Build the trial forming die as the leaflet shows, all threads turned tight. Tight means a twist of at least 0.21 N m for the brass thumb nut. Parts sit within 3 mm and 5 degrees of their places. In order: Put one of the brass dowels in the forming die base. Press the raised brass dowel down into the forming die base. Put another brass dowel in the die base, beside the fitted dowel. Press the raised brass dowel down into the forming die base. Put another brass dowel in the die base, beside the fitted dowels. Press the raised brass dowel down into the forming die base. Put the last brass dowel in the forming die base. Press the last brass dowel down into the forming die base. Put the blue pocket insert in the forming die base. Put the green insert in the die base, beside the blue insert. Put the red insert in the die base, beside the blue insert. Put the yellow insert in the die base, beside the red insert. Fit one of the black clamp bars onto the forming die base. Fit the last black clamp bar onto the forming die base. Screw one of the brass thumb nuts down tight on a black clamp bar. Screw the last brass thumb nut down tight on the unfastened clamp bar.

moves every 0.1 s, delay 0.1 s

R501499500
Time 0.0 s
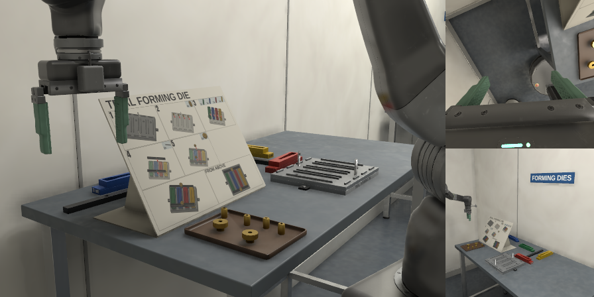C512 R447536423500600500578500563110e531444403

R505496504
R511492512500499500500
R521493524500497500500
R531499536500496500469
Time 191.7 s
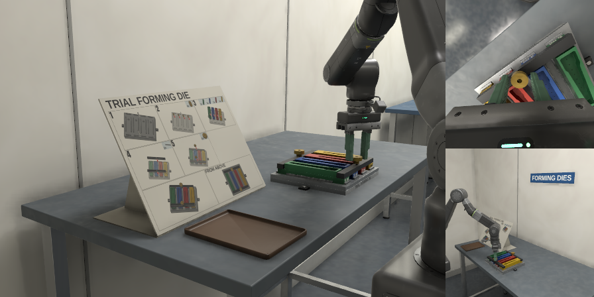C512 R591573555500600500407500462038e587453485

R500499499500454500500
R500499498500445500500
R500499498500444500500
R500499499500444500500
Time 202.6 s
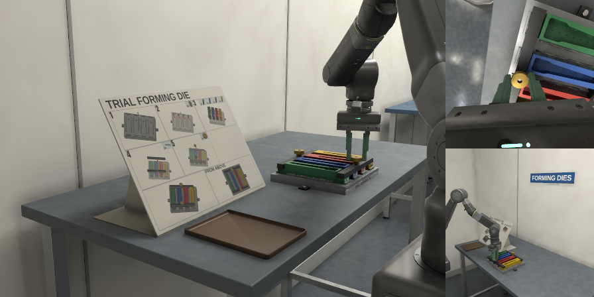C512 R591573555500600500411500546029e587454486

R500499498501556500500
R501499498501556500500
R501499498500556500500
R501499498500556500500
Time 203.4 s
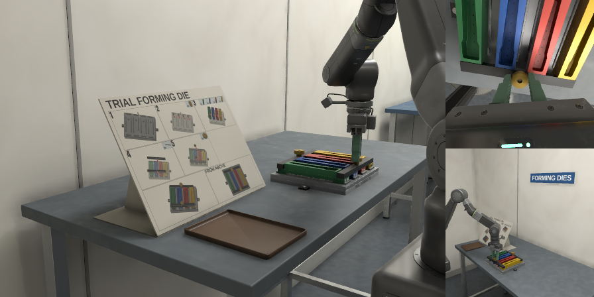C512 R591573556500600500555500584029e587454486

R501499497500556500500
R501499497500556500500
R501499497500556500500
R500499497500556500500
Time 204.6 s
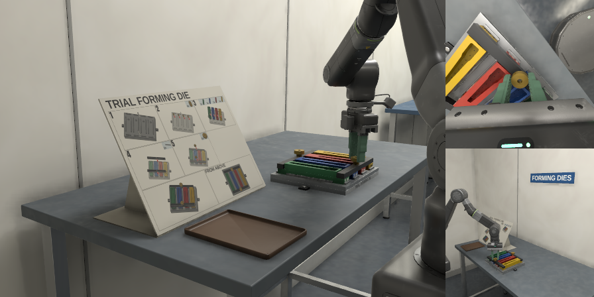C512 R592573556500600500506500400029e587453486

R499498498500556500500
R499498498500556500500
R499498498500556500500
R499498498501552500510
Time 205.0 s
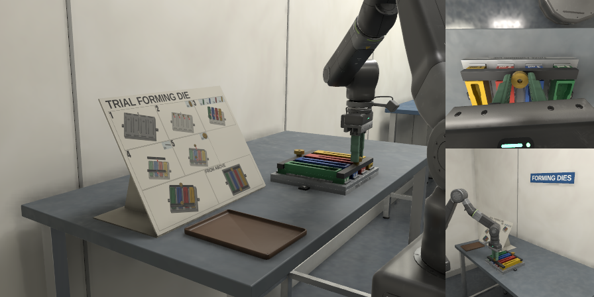C512 R592573555500600500430500428029e587454486

R499498498501534500509
R500498498500514500500
hold
hold
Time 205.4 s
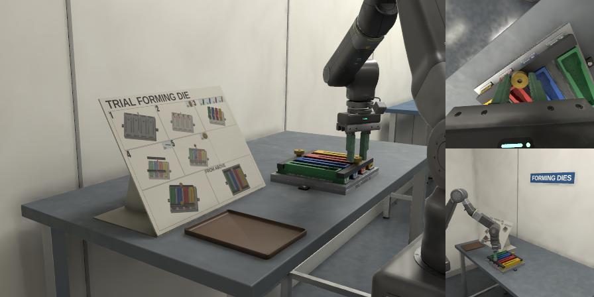C512 R591573555500600500407500463039e587453485

R500499499
hold
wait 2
R500500499500477500500
R500500499500454500500
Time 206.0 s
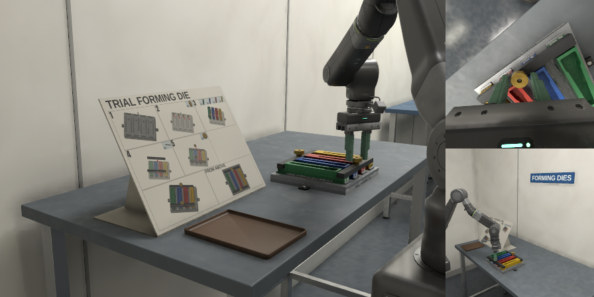C512 R591573555500600500409500459038e587453486

R500500499500445500500
R500499498500444500500
R500499498500444500500
R500499499500444500500
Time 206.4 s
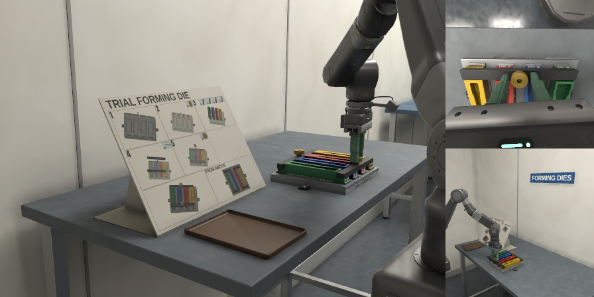C512 R591573555500600500467500405038e587453486

R500499499500444500500
R500499499500444500500
R500499498500444500500
R500499498500445500500
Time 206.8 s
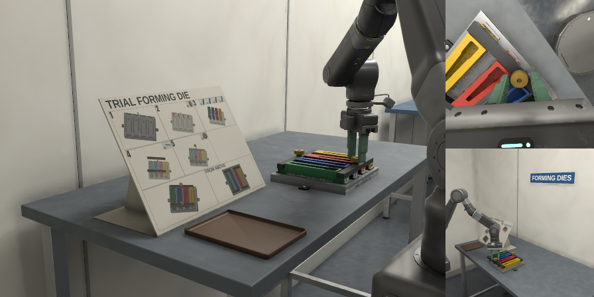C512 R591573555500600500548500412038e587453486

R500499499500445500500
R500499499500444500500
R500499499500444500500
R500499498500444500500
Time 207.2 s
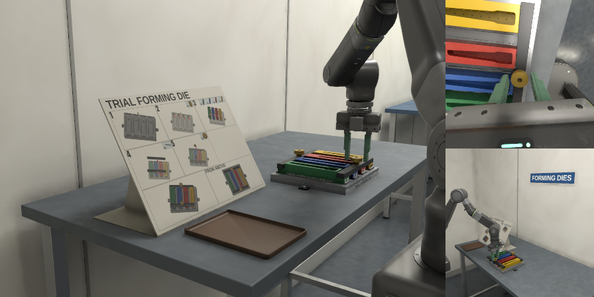C512 R591573555500600500594500466038e587453486

R500499499500444500500
R501499499500444500500
R501499499500444499500
R500499498500444499500
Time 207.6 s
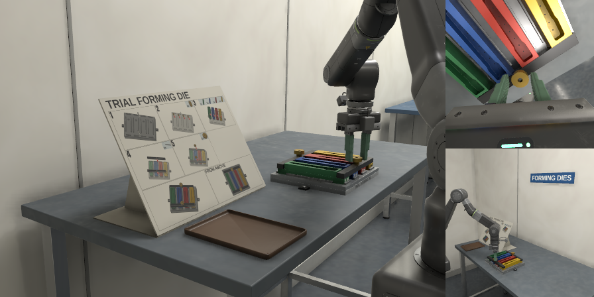C512 R591573555500600500588500547038e587454486

R499499498500444500500
R500499499500445500500
R500499499500445500500
R500500499500444500500
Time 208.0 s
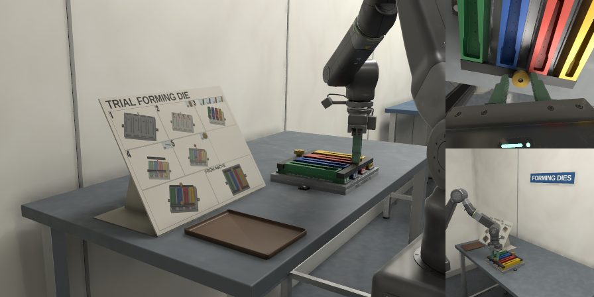C512 R591573555500600500515500599038e587454486

R500499499500444500500
R500499499500444500500
R500499499500444500500
R500499499500444500500
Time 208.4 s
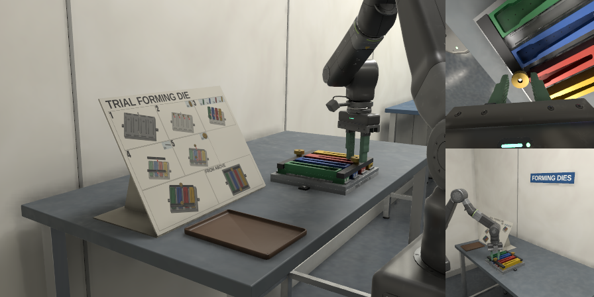C512 R591573555500600500445501583038e587454486

R500499498500444500500
R500499498500448500462
R500499499500466500500
R500499499500486500500
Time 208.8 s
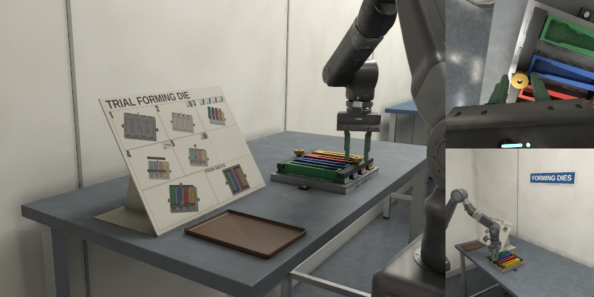C512 R591573555501600500401501517038e586454486

hold
hold
hold
hold
R500499499501523501500
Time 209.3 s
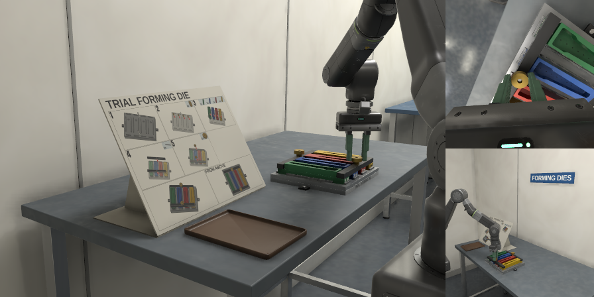C512 R591573555501600500400501505029e586454486

R500499499501546501500
R500499499501555500500
R500499499500556500500
R500499498501556501500
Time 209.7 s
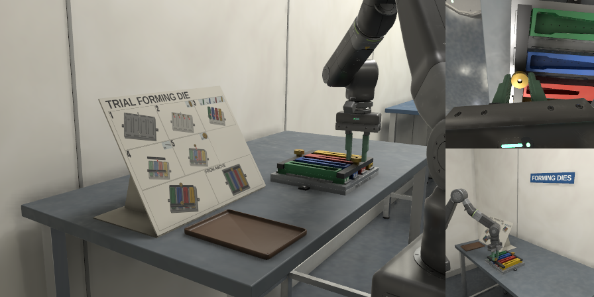C512 R591573555501600500423501564029e586454486

R501499498501556500500
R501499498500556500500
R501499498500556500500
R501499498500556500500
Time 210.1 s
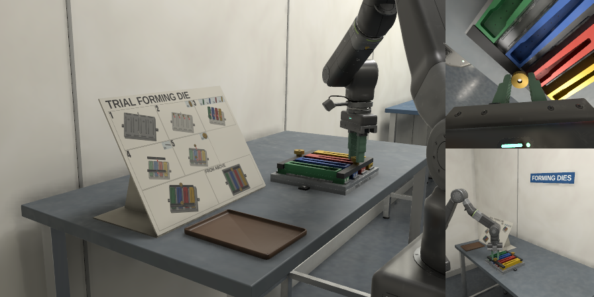C512 R591573556500600500485500599029e587454486

R501499498500556500500
R501499497501556500500
R501499497501556500500
R501499497500556500500
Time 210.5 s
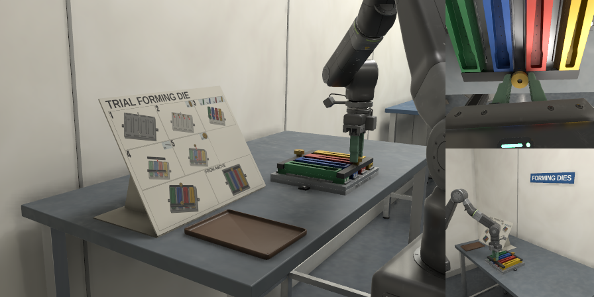C512 R591574556500600500571500571029e587454486

R501499497500556500500
R501498497500556500500
R500498497500556500500
R500498497500556500500
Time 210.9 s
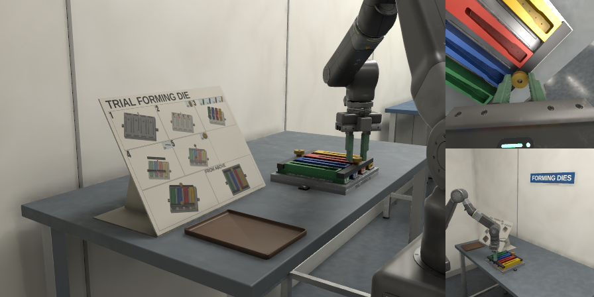C512 R591574556500600501600500505029e587454486

R500498497500556500500
R500498497500556501500
R500498497500556501500
R500498497500556501500
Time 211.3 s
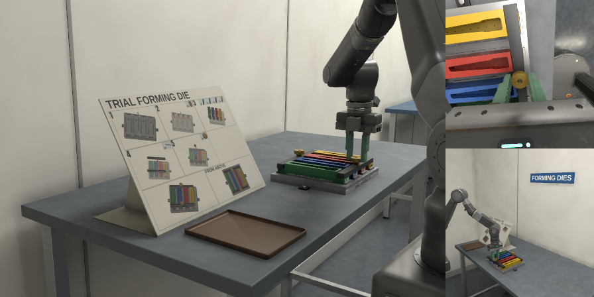C512 R592574556501600500563500423029e587454486

R499498497500556501500
R499498497500556501500
R499498498500556500500
R499498498501555500500
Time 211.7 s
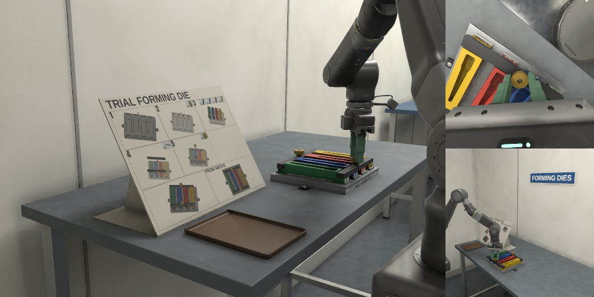C512 R592574556500600500485500401029e587454486

R499498498501555500500
R499498498501556500500
R499498498501553500510
R500498498501534500509
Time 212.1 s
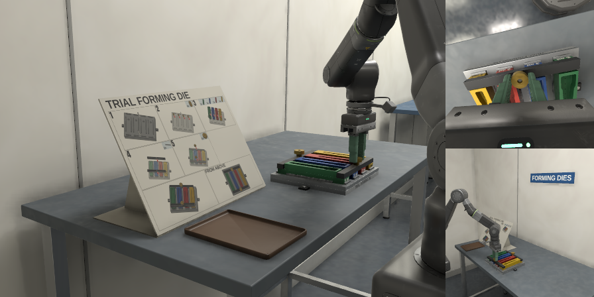C512 R591574555500600499417500444029e587454486

R500498498501514500500
hold
hold
hold
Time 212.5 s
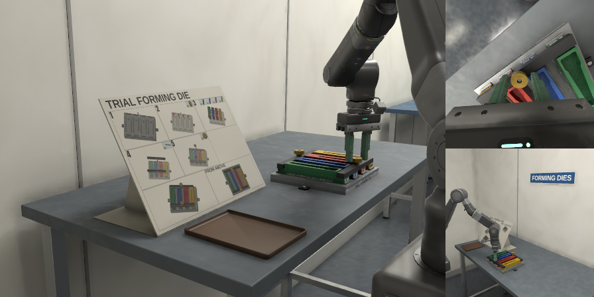C512 R591573555500600500407500463038e587453485

hold
R500499499
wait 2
R500500499500477500500
R500500499500454500500
R500499499500446500500
